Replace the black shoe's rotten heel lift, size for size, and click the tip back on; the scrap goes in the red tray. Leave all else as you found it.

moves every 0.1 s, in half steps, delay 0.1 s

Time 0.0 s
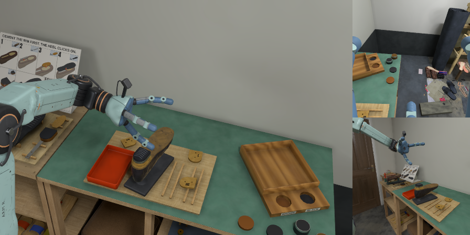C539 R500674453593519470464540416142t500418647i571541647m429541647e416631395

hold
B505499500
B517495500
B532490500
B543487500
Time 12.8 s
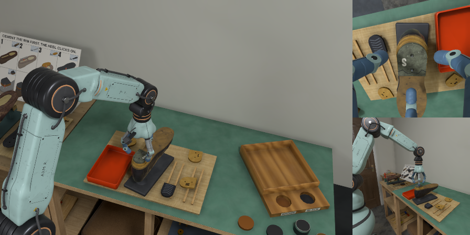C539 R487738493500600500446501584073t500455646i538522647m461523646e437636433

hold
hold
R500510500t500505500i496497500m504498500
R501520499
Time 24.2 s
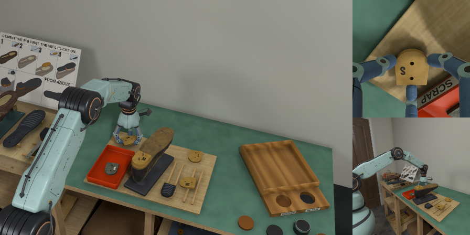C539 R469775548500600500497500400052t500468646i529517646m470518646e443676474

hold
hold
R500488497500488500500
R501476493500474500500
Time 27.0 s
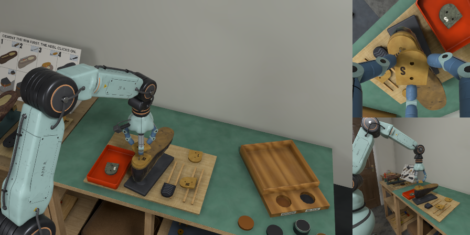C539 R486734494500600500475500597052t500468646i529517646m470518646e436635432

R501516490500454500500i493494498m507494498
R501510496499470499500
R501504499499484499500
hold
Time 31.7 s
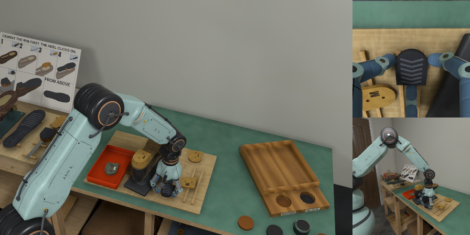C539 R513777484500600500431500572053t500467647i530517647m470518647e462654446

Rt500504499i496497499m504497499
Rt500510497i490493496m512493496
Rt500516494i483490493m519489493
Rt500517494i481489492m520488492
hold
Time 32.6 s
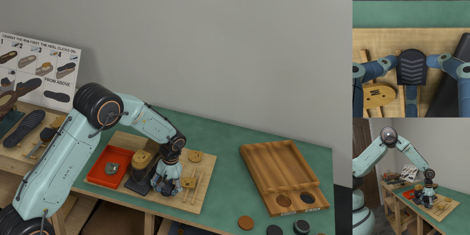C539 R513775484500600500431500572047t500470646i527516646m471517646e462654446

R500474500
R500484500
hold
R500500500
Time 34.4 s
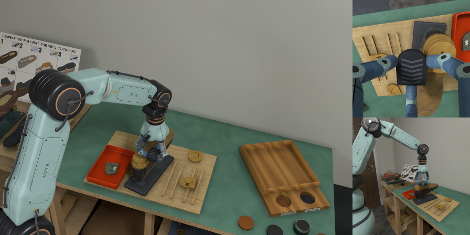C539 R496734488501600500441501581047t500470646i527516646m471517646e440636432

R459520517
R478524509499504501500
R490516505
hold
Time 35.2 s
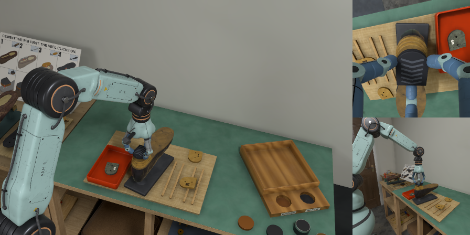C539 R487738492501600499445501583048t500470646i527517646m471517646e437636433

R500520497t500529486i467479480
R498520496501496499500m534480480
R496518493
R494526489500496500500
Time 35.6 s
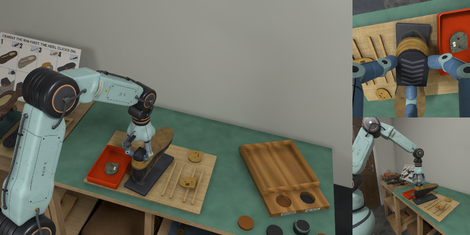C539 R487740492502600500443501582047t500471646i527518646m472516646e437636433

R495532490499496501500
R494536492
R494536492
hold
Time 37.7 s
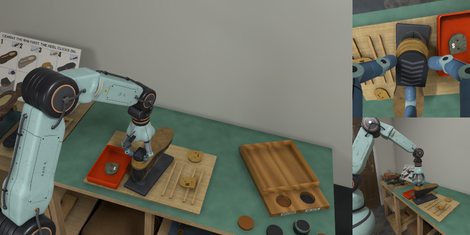C539 R486740492501600500441501581053t500468646i528520646m467518646e437636433

R500474497i511503501m490507500
R499458499507500496500m496504501
R496446496515498490500m500501500
R494446492521498487500m502499500
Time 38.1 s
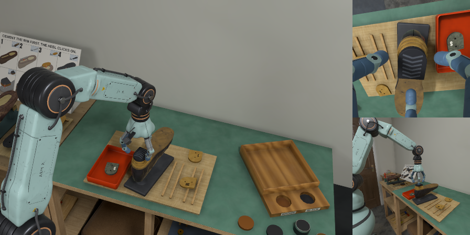C539 R486734491503600502441500581075t500455646i538523646m459524646e434634430

R494452489525500482500
R491460489529500481500
R491466489529500481500
R491468486528500482500
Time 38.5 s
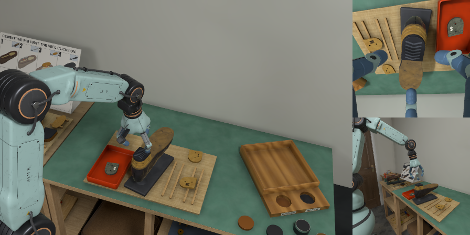C539 R485723490515597521440492580075t500454646i539523647m460523646e424628416

R490472488528500482500
R490476485525500482500
R490478485521500487500
R491484486515500490500
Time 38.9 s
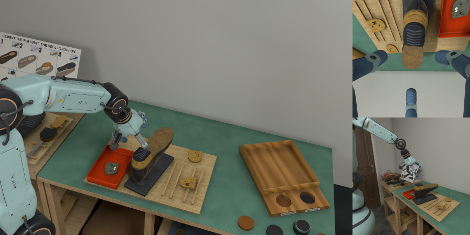C539 R483716487529586542438484577075t500454646i539523647m460523646e411626401

R493490490510500493500
R496496496
hold
R500500500500500500500
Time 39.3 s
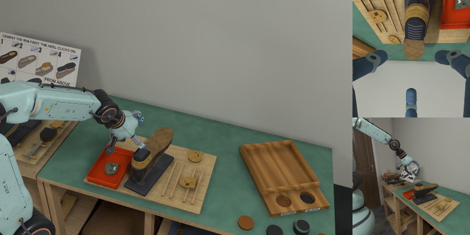C539 R482714485533582547438482576075t500454646i539523647m460523646e408626398

hold
hold
hold
hold
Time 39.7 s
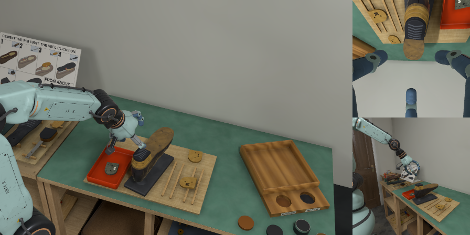C539 R482714485533582547438482576075t500454646i539523647m460523646e408626397

hold
hold
hold
hold
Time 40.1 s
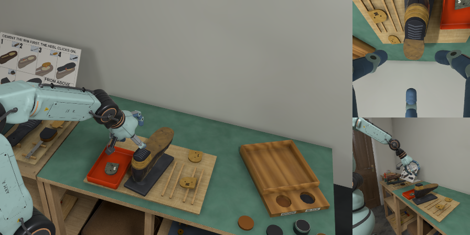C539 R482714485533582547438482576075t500454646i539523647m460523646e408626397

hold
hold
hold
hold
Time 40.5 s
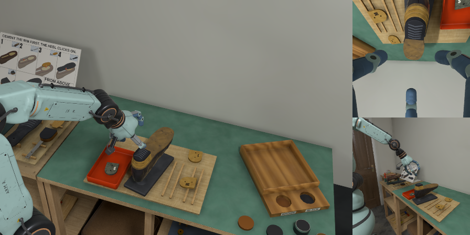C539 R482714485533582547438482576075t500454646i539523647m460523646e408626397

done
